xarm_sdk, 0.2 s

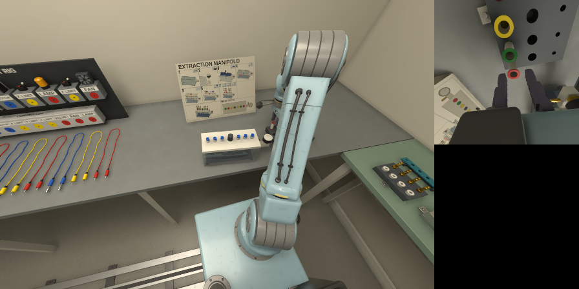R 490 -258 89, 0 0 -100, -100 5 0, 29. Base. Head -15 52. Camera 13 165 608, 60 -16 -79, -26 -97 0
arm.set_servo_cartesian([489.7, -258.1, 89.1, -179.9, 0.1, -93.1])
arm.set_gripper_position(342)
base.move(0.0, 0.0, 0.0)
head.move(-15.0, 51.9)

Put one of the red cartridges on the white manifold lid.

arm.set_servo_cartesian([489.9, -257.2, 73.5, -179.8, -0.1, -93.1])
arm.set_gripper_position(349)
base.move(0.0, 0.2, 0.0)
